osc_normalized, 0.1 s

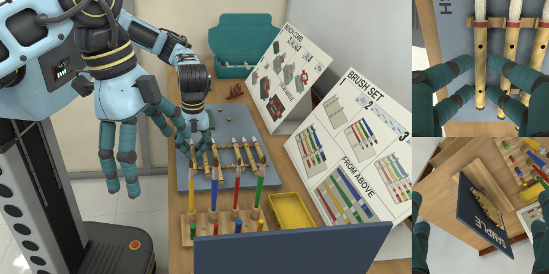R 410 -306 305, 26 0 -97, 33 94 9, 112, tips 19 -66 131, 19 66 131, -19 66 131, -19 -66 131. L 408 41 54, 0 0 -100, 97 24 0, 13, tips 19 15 130, 19 -14 129, -19 -14 130, -19 14 129. Base. Camera 532 -643 583, -11 81 -57, 99 14 2

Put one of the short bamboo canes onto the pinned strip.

[0.000, 0.000, 0.000, 0.000, 0.000, 0.000, -1.00, 0.000, 0.000, 0.000, 0.000, 0.000, 0.000, 0.000, 0.000, 0.000, 0.000, 0.000, 0.000, 0.002, 0.004, -0.040, 0.000, 0.000, 0.000, 1.00, 0.000, -0.081, -0.032, 0.000, 0.112, -0.052, 0.000, 0.114, -0.052, 0.000, -0.112, -0.052, 0.000, 0.000, 0.000]
